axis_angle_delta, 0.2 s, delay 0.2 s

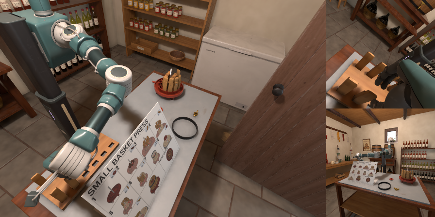R -374 -478 964, 1 1 -100, -3 100 1, 28, tips 15 25 124, 24 68 126, 6 68 125, -10 40 66, -21 39 60. Base. Camera -418 -841 1549, 64 27 -72, 46 -88 8

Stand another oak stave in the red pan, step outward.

position: -0.4 0.0 -0.5; rotation: -0.39 0.06 -0.92 1.6; thumb: -0.1 0.0 -0.1; index: 0.0 0.0 0.0; ring: 0.0 0.0 -0.1; little: -0.1 0.0 -0.1
base: 0.0 0.0 0.0
